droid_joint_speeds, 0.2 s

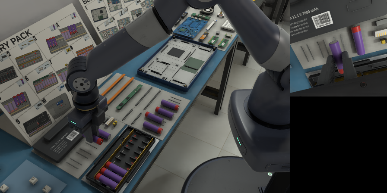R joints -6 54 69 1 55 39, 605 62 53, 3 1 -100, -55 -84 -3, 17. Torso joints 515. Camera 464 591 687, -2 -74 -68, -100 4 -1

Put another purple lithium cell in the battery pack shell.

[-0.20, -0.53, 0.90, 0.25, -0.79, 0.08, 1.00, 0.000]
